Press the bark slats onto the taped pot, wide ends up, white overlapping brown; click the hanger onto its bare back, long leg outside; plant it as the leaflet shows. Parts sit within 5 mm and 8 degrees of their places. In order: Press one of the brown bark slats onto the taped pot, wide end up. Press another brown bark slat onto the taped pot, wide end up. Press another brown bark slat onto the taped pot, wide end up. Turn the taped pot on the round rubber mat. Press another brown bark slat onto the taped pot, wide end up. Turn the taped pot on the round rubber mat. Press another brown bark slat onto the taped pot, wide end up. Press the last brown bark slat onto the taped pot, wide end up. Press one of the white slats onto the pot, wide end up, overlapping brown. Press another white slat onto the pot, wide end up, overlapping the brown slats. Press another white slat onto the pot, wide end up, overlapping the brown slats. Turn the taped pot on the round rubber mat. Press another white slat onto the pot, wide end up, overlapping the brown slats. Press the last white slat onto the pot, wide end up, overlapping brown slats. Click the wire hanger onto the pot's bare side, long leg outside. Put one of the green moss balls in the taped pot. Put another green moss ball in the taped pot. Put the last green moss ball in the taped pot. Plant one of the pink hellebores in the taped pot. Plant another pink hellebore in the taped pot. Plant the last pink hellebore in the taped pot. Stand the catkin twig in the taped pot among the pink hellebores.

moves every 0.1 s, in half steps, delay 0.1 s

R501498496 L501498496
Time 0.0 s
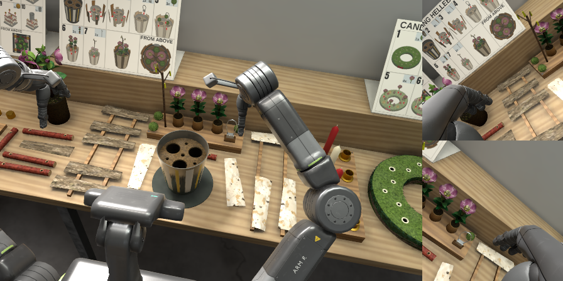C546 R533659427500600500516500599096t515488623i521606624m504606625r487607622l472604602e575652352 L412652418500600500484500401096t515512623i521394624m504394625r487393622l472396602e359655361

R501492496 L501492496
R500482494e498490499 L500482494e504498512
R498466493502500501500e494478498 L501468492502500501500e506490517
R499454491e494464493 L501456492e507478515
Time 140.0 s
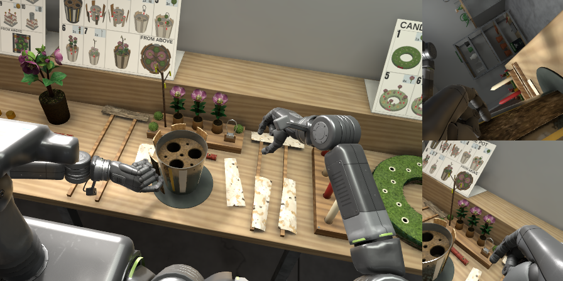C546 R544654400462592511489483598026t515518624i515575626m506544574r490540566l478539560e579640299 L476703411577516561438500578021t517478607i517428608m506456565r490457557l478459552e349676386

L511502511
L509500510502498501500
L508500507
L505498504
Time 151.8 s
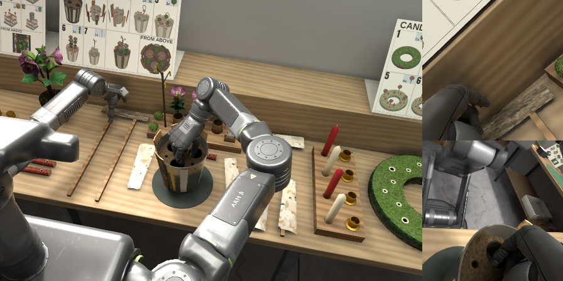C546 R495699420500600500426500433012t515527624i515564625m507544565r491540558l479540553e542641370 L429717490500600500475500403071t515512623i515394624m506457574r490459566l479461560e386673397

R500498496500504500500i506467485m500501498r499501499l500501499
R500498496500510500500
R498498495500518500500
R496498494500526500500r500501499l500501499
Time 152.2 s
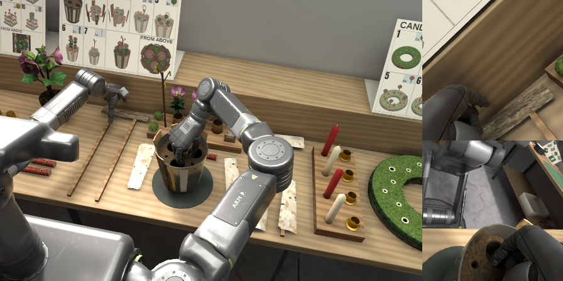C546 R495699420500600500423501436012t515527624i516564625m507545563r490541557l479541552e542641370 L429717491500600500475500403071t515512623i515394624m506457574r490459566l479461560e386673397

R494496493500534500500
R492496493499538502500e528494478
R491496495501540503500
R491496495502540501500t508534486r500501499
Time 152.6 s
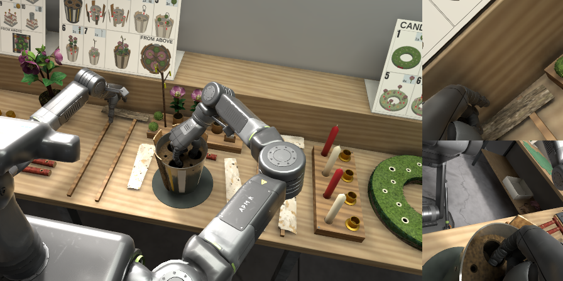C546 R495699419500600500410500456012t511527624i517564625m507545563r490542556l478542551e547641366 L429717490500600500475500403071t515512623i515394624m506457574r490459566l479461560e386673397

R491496496500540500500
R492496499500540500500t511533487
R492496499502542501500e524490477
R492496499502542501500t514533487e521484478
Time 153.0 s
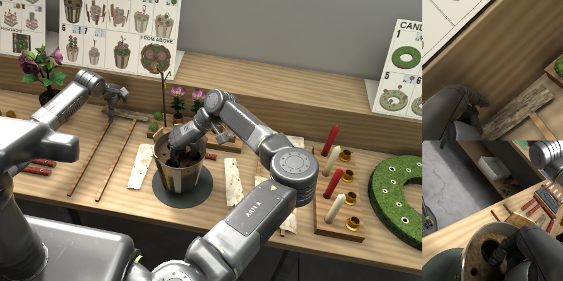C546 R493699419500600500402500482012t509528624i518564625m507545563r490543555l478542551e553640361 L429717490500600500475500403071t515512623i515394624m506457574r490459566l479461560e386673397

R494496498500542500500
R494496498500542500500
R493496497500542500500t516532487i504469486
R493496497502540501500
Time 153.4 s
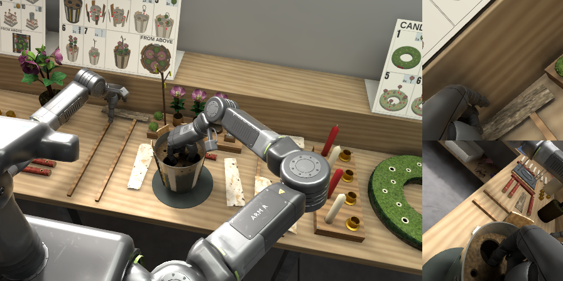C546 R492699419500600500401500510012t509528624i518564625m507545563r490543555l478542551e557637357 L429717490500600500475500403071t515512623i515394624m506457574r490459566l479461560e386673397

R492496499502540501500t517531487i504470487
R494498500500542500500t516531488i505472488e508472484
R492498499500542500500t511530489i505473489
R492496499500542500500
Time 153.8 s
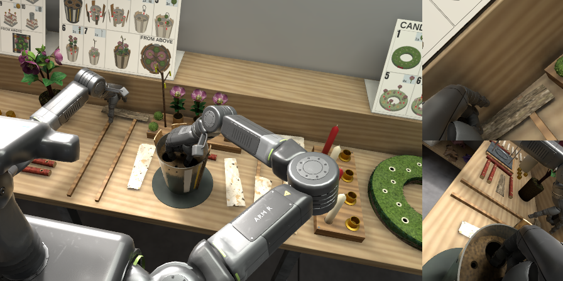C546 R491699419500600500407500537013t517527624i516564626m507545563r490543555l478542551e560634353 L429717490500600500475500403071t515512623i515394624m506457574r490459566l479461560e386673397

R491498501500540500500t508529489i504472488
R492498503500542500500
R494498504501542498500
R495496502500542500500i505473489e492474499
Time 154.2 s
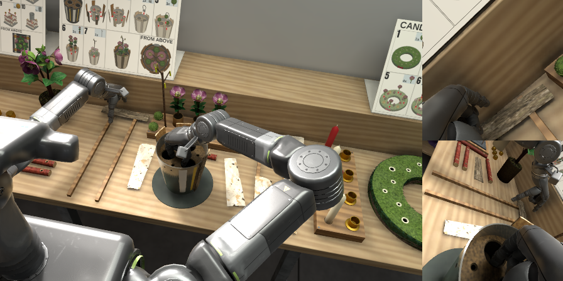C546 R489699420500600500421500561013t514527624i515564625m507545563r490543555l478542551e559627352 L429717490500600500475500403071t515512623i515394624m506457574r490459566l479461560e386673397

R495496502500542500500e496490500
R495498502500542500500
R494496504500542500500
R494496504500542500500
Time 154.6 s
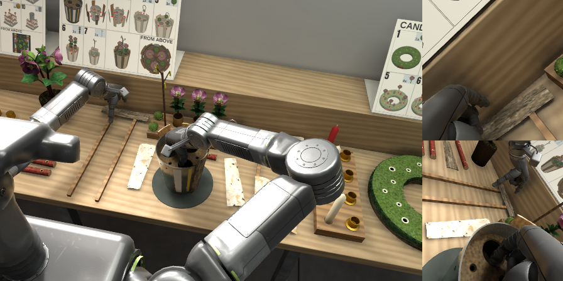C546 R488699421500600500441500581013t514527624i517564626m507545563r490543555l478542551e558623352 L430717490500600500475500403071t515512623i515394624m506457574r490459566l479461560e386673397

R496498505500544500500t511530488i503472488
R496498505500544500500
R498496506500542500500
R499496504500542500500t512530488i505473489
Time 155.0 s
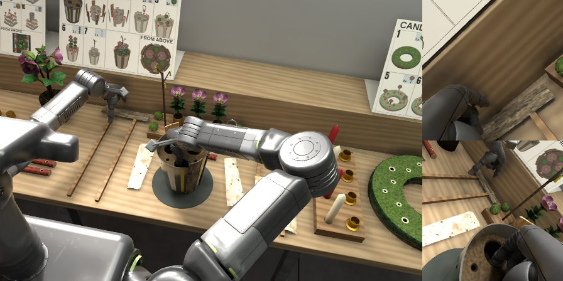C546 R488699422500600500466500594013t515527624i515564625m507545563r490543555l478542551e555621354 L429717490500600500475500403071t515512623i515394624m506457574r490459566l479461560e386673397

R499498504500542500500
R497496503500542500500
R496496505500540500500
R498498506501536498500
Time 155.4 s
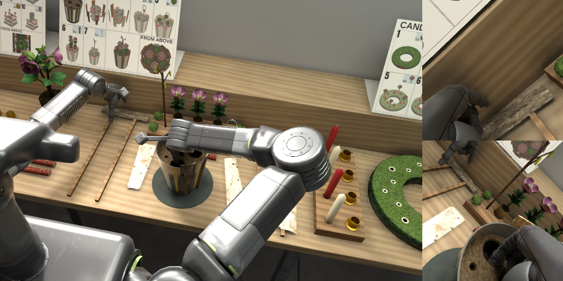C546 R488699423500600500493500600013t516527624i517564626m507545563r490543555l478542551e552621357 L429717490500600500475500403071t515512623i515394624m506457574r490459566l479461560e386673397

R499498504500528500500
R500498500500520500500e482492513
R501498498500512500500
hold
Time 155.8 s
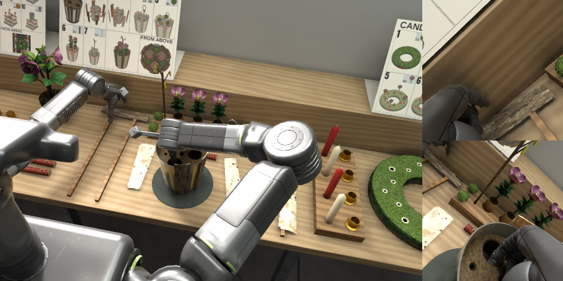C546 R487699424500600500510500599013t517527624i517564626m507545563r490543555l478542551e548621360 L429717490500600500475500403071t515512623i515394624m506457574r490459566l479461560e386673397

Ri503472488
hold
hold
Rt506519494i502482494
Rt501503499i500497499
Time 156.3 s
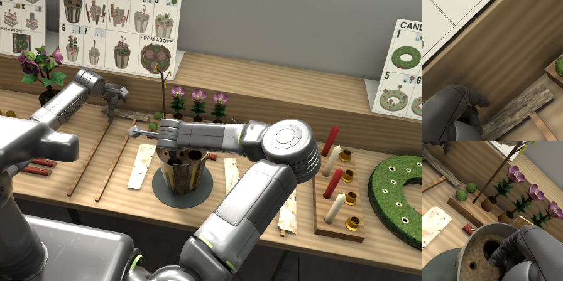C546 R488699424500600501511499599013t517527624i517564626m507545563r490543555l478542551e548620361 L429717490500600500475500403071t515512623i515394624m506457574r490459566l479461560e386673397

Rt500499500i500501500
Rt500498500i500501500
Rt500498500i500501500
Rt500498500i500502500
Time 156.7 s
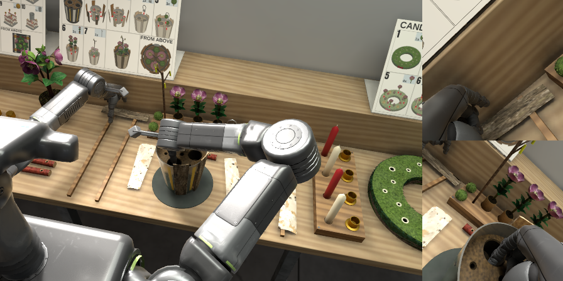C546 R488699424500600500512500599016t516525624i517567626m507545563r490543555l478542551e548620361 L429717490500600500475500403071t515512623i515394624m506457574r490459566l479461560e386673397

Rt500494500i500507500m500499503r500498502l500499502
Ri499508499m500499507r500499503l500499503
Rt499496500i498505499m500498508r500498507l501498506
Rm499499507l500499504
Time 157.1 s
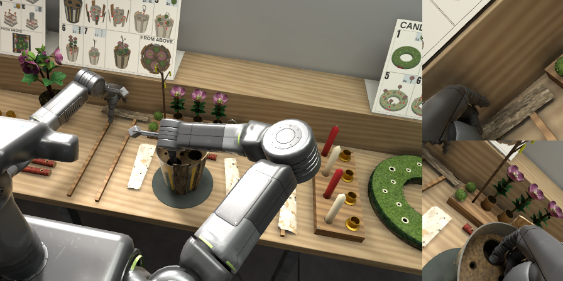C546 R488699424500600500512500599024t516519624i516574625m507544567r490542558l478541553e548620361 L429717490500600500475500403071t515512623i515394624m506457574r490459566l479461560e386673397

R498494499t499499500i499501500m499500505
R499488497r500500502l500500502
R499476497r500500502
R499462497
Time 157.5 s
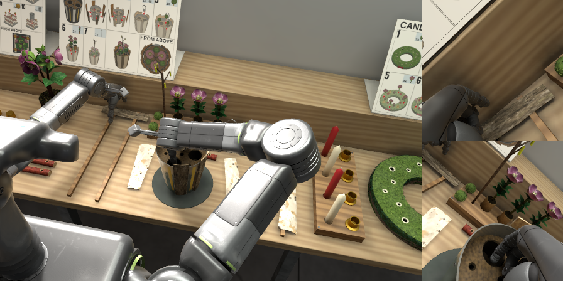C546 R487698424500600500512500599026t515518624i515575625m506543574r490541563l478540557e548620361 L429717490500600500475500403071t515512623i515394624m506457574r490459566l479461560e386673397

R501446498r500500502l500500502
R501432498r500500502
R504420495e506464474
R517418489501498503500l501499501e519466460
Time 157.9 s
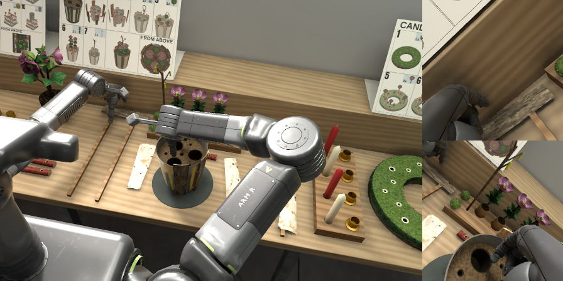C546 R488687424500600501512499599026t515518624i515576625m506543574r490540566l478540559e548615358 L429717490500600500475500403071t515512623i515394624m506457574r490459566l479461560e386673397

R537422482503494508500e541480443
R560434472504492512500
R583444463507490515500
R600454457508486518500
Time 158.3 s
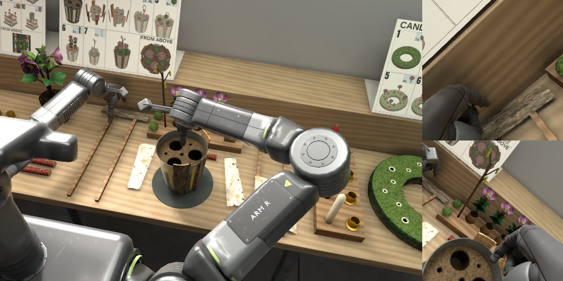C546 R496672420494600503508498600026t515518624i515576625m506543574r490540566l479539560e556611347 L429717490500600500475500403071t515512623i515394624m506457574r490459566l479461560e386673397

R606458453508486518500
R608458453507486520500
R606458453507486520500e551566383
R605458454509486521500e534562393
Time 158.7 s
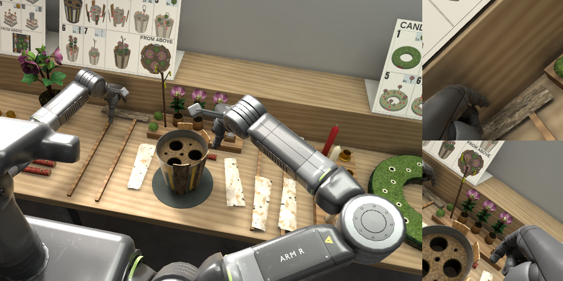C546 R517664411480598508499492600026t515518624i515576625m506543574r490540566l479539560e573623323 L430717490500600500475500403071t515512623i515394624m506457574r490459566l479461560e386673397

R601460455508486518500
R593462458509486516500
R577466465506488513500
R557476475505492510500
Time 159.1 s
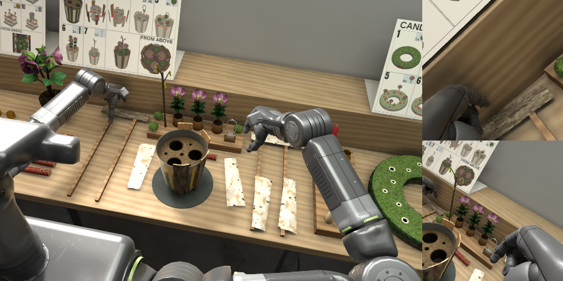C546 R537656403467594511491485598026t515518624i515576625m506543574r490540566l479539560e578635304 L429717490500600500475500403071t515512623i515394624m506457574r490459566l479461560e386673397

R534484483502494507500
hold
hold
R496498499
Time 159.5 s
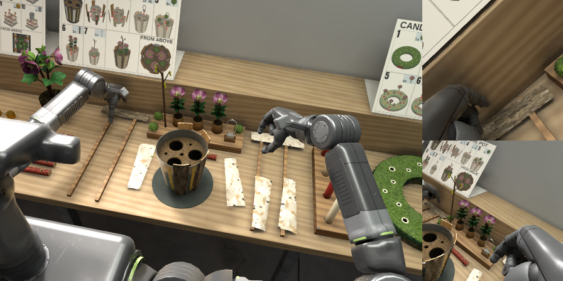C546 R544653400462592511488483598026t515518624i515576625m506543574r490540566l479539560e579639299 L429717490500600500475500403071t515512623i515394624m506457574r490459566l479461560e386673397

hold
hold
L499504497
L499512497
L499524497
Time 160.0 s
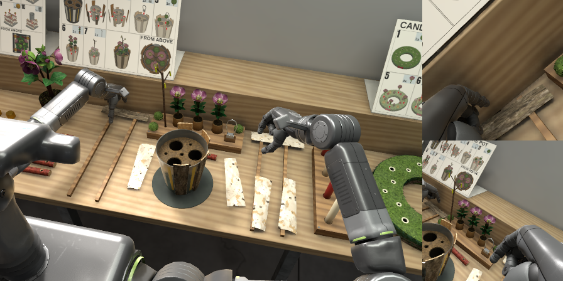C546 R544653400462592511488484598026t515518624i515576625m506543574r490540566l479539560e579639299 L430717490500600500475500403071t515512623i515394624m506457574r490459566l479461560e386673397

L498532499500502500500
L498534499
L498530499
L498522499
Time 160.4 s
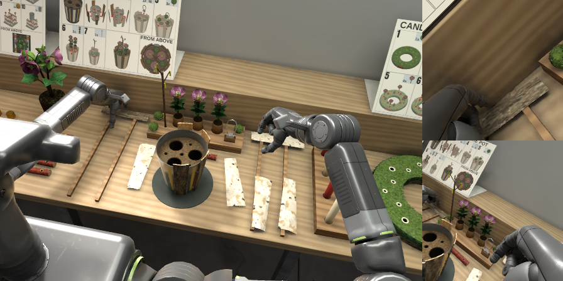C546 R544654400462592511488484598026t515518624i515576625m506543574r490540566l479539560e579639299 L430724490500600500474500403071t515512623i515394624m506457574r490459566l479461560e388675397

L499514497
L498506495
L497502492
L494502489
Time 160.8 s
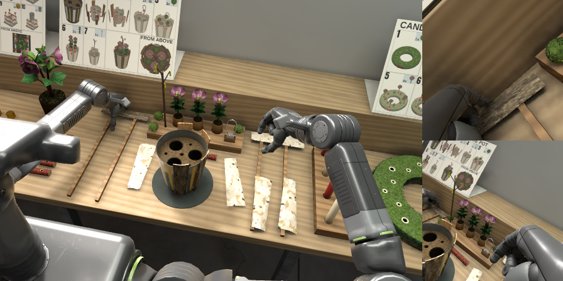C546 R544653400462592511488484598026t515518624i515576625m506543574r490540566l479539560e579639299 L430727490500600501474501403072t515512623i515393623m506457574r490459566l479461560e388677396

L493500485e480506497
L491500479i500503501
L490500477
L492502476i500503501
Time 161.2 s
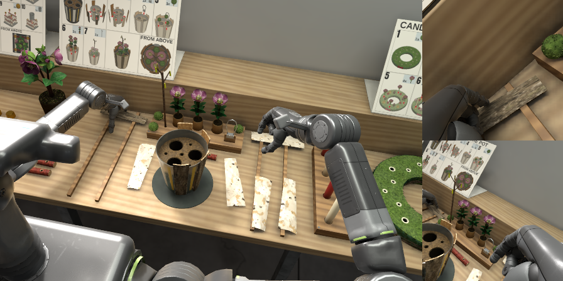C546 R544653400462592511488484598026t515518624i515576625m506543574r490540566l479539560e579638299 L429727487500600501474501403072t515512623i515393623m506457574r490459566l479461560e384678395

L492502476
L491502477
L491502479
L494502483
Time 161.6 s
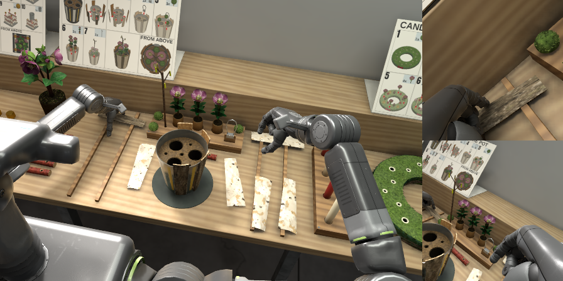C546 R544654400462592511488484598026t515518624i515576625m506543574r490540566l479539560e579639299 L428727483500600501474501403071t515512623i515395624m506457574r490459566l479461560e379682393

L494502487
L496494494
L496484499
L499468504
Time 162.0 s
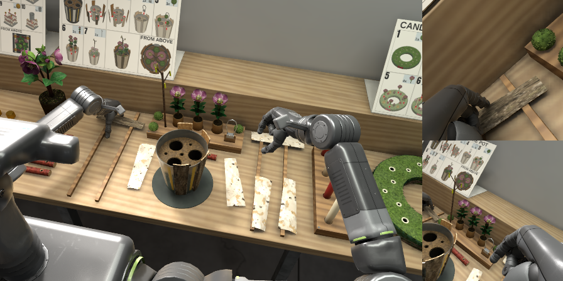C546 R544654400462592511488484598026t515518624i515576625m506543574r490540566l479539560e579639299 L427726481500600501474501403071t515512623i515396624m506457574r490459566l479461560e376683392

L501452509i500498499
L502448511i500497499
L500458511i500496499
L500474506
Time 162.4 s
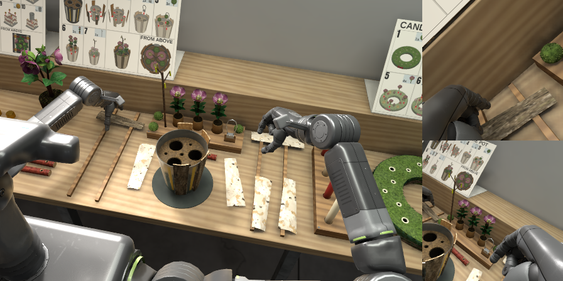C546 R544653400462592511488484598026t515518624i515576625m506543574r490540566l479539560e579639299 L428718483500600500474500403070t515512623i515398625m506457574r490459566l479461560e377679394

L499488504
hold
hold
hold
L486498491499500502500t500496501i500509501
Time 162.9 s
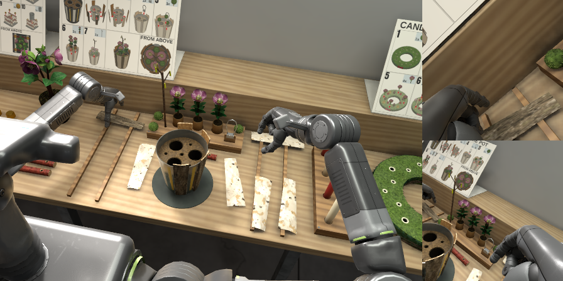C546 R544653400462592511488484598026t515518624i515576625m506543574r490540566l479539560e579639299 L428716484500600500474500403071t515512623i515395624m506457574r490459566l479461560e378677395

L472498483500502504500t500490502i500514502
L449500470503504510500t500489501i500516497
L430502458506504511500t500488500i500513491
L414504446510502512500t500490495i500512484
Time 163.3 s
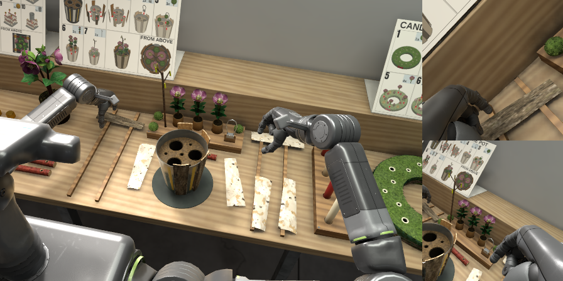C546 R544654401462592511488484598026t515518624i515576625m506543574r490540566l479539560e579639299 L421716480495600502472500404053t515502625i515411624m506457574r490459566l479461560e373679393

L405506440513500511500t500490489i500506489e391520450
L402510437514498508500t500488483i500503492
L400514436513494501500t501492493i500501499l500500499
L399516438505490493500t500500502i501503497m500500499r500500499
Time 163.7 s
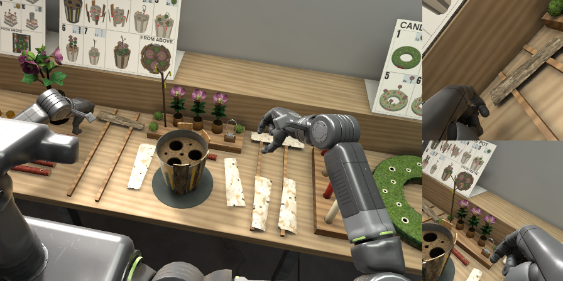C546 R544653400462592511488484598026t515518624i515576625m506543574r490540566l479539560e579639299 L402718469489599511473508404034t516487612i515420609m506457574r490459566l479461560e352684383

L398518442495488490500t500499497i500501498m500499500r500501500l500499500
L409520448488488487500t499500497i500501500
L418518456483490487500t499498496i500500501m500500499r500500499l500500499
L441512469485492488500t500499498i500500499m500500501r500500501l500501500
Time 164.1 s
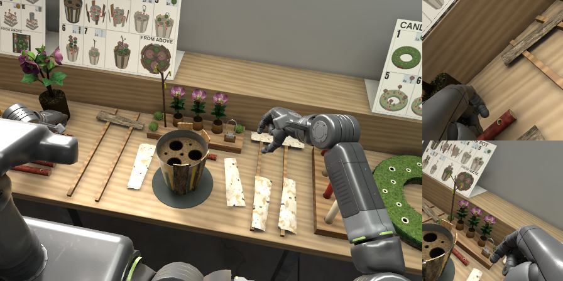C546 R543653400462592511488484598026t515518624i515576625m506543574r490540566l479539560e579639299 L383722457495600507481506402032t516486610i516422608m506456574r490460566l479460560e334684369

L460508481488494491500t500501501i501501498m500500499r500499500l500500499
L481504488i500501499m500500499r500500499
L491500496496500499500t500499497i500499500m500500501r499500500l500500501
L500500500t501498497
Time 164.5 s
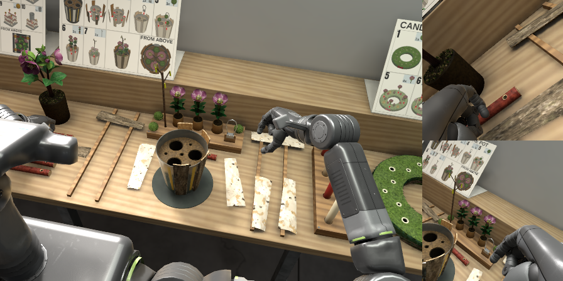C546 R543653400462592511488484598026t515518624i515576625m506543574r490540566l479539560e579639299 L376724453500600501485501401032t515486611i516423607m506456573r490460565l479461559e328682364

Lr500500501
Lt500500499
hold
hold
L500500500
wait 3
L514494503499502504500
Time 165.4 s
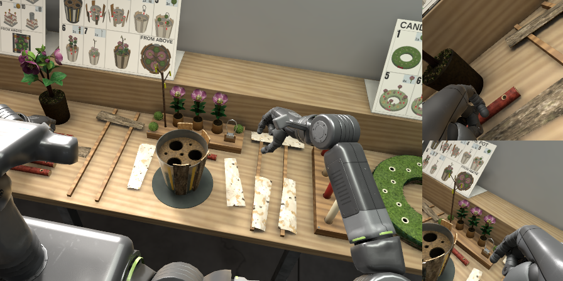C546 R543653400462592511488484598026t515518624i515576625m506543574r490540566l479539560e579639299 L376724453500600500484500401030t516484607i516422607m506456575r490460566l478461560e328682364

L531488508497506507500
L559478518495514513500
L578474530493518519500
L594476544490518520500
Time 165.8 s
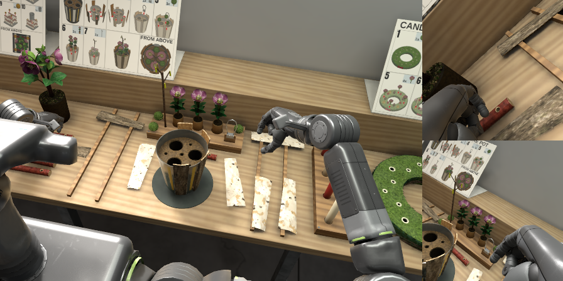C546 R543653400462592511488484598026t515518624i515576625m506543574r490540566l479539560e579639299 L384721456494600498478497402030t516484607i516422607m506456575r490460566l478461560e333682369

L598480559489518517500
L592490574491514507500
L582500583495506496500
L576510587498500482500
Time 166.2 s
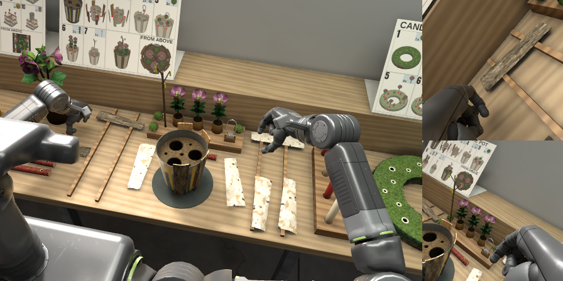C546 R544654401462592511488484598026t515518624i515576625m506543574r490540566l479539560e579639299 L403718469485598492469487406030t516484607i516422607m506456575r490460566l478461560e353681386

L573512583501496470500
L571510576504494461500
L566506564507492460500
L551502545506492466500
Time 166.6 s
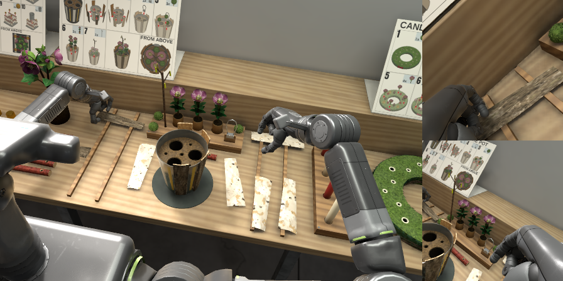C546 R544654401462592511488484598026t515518624i515576625m506543574r490540566l479539560e579639299 L419721485505599491469493405030t516484607i516422607m506456575r490460566l478461560e374677395

L532500529505494476500
L512500513
hold
L498498499
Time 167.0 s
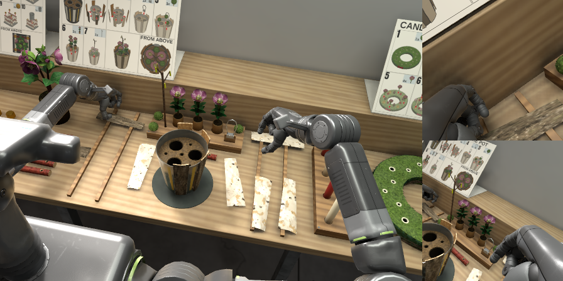C546 R544654400462592511488484598026t515518624i515576625m506543574r490540566l479539560e579639299 L426721490519598493471499404030t516484607i516422607m506456575r490460566l478461560e383674397

hold
L498498499501500498500
hold
hold
L496506499
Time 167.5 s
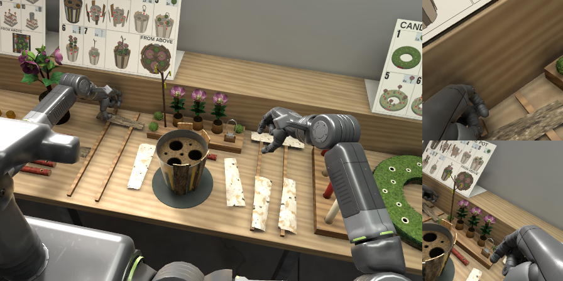C546 R544653400462592511488484598026t515518624i515576625m506543574r490540566l479539560e579639299 L426721490519598494471500404030t516484607i516422607m506456575r490460566l478461560e383675397

L496516499
L499528497
L499532497501500498500
L499530497
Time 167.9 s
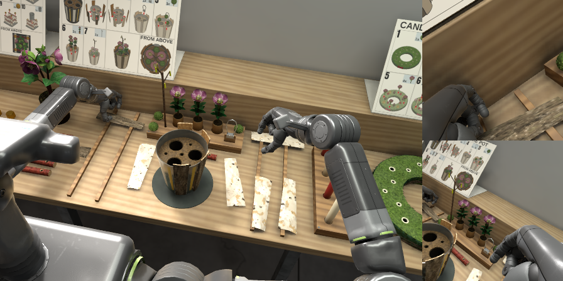C546 R544653400462592511488484598026t515518624i515576625m506543574r490540566l479539560e579639299 L426724490520598494471500404030t516484607i516422607m506456575r490460566l478461560e384675397

L496526499
L498516499
L498510499
L499504497
